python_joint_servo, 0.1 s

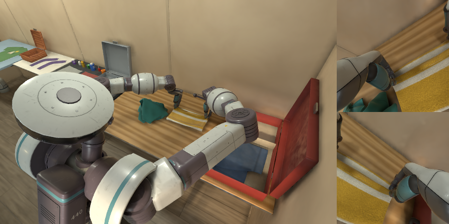R joints 121 29 -115 72 84 -53 48, 899 -148 55, -26 -1 -97, 97 2 -26, 0, tips 23 52 151, 30 69 155, 5 63 152. L joints 109 28 -94 72 68 -66 51, 896 101 56, -25 -1 -97, -97 -2 26, 0, tips 21 -51 152, 25 -70 154, 5 -64 152. Torso joints 437. Base. Camera -73 -434 1006, 62 39 -67, 50 -87 -4
right.servo_j([2.116, 0.501, -2.013, 1.256, 1.464, -0.924, 0.833])
right.gripper.move(0.000)
right.move_thumb(0.023, 0.052, 0.151)
right.move_index(0.030, 0.069, 0.155)
right.move_middle(0.005, 0.063, 0.152)
left.servo_j([1.910, 0.490, -1.640, 1.265, 1.194, -1.145, 0.898])
left.gripper.move(0.000)
left.move_thumb(0.021, -0.051, 0.152)
left.move_index(0.025, -0.070, 0.154)
left.move_middle(0.005, -0.064, 0.152)
torso.move(0.437)
base.move(0.000, 0.000, 0.000)

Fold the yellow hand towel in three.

right.servo_j([2.101, 0.483, -2.001, 1.209, 1.510, -0.952, 0.781])
right.move_thumb(0.026, 0.083, 0.136)
right.move_index(0.029, 0.045, 0.143)
right.move_middle(0.007, 0.057, 0.149)
left.servo_j([1.906, 0.470, -1.632, 1.219, 1.233, -1.164, 0.857])
left.move_thumb(0.026, -0.082, 0.136)
left.move_index(0.029, -0.047, 0.144)
left.move_middle(0.006, -0.058, 0.149)
